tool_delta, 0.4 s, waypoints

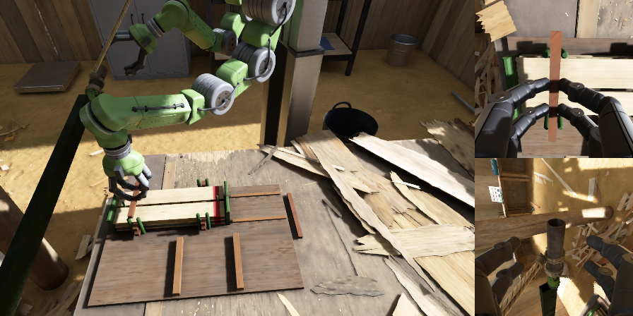R -404 429 930, -82 50 -30, 47 87 17, 81, tips 18 -49 147, 18 48 146, -18 49 146, -18 -49 147. L -282 611 507, 1 100 1, 100 -1 8, 7, tips 18 11 146, 18 -11 146, -18 -12 145, -18 11 145. Base. Camera 1438, 0 69 72, 100 0 0

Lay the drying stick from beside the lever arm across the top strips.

R500500500500500500501t500500500i500500500m500500500r500500500 L491502503500499500493t500490496i500515494m500513494r500486494 B500500500
